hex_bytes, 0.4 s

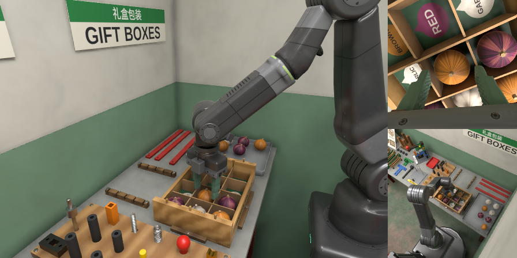R 34 436 558, 1 100 -1, 72 -1 -70, 57. Base. Camera 499, 0 40 92, 100 0 0

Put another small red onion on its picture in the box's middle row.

81C7F97BE8128068007B0800800800
